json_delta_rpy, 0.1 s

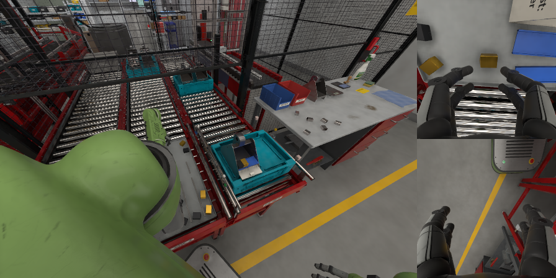R 354 -291 98, 0 0 -100, 0 100 0, 126, tips 18 -74 147, 18 74 147, -18 74 147, -18 -74 147. L 340 718 67, 4 8 -100, -93 38 0, 48, tips 18 32 147, 18 -32 146, -18 -32 146, -18 32 146. Base. Head 43 46. Camera 91 57 771, 51 47 -72, 68 -73 0

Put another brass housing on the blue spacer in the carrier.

{"left": {"position": {"x": -1.2, "y": -0.2, "z": -3.6}}}
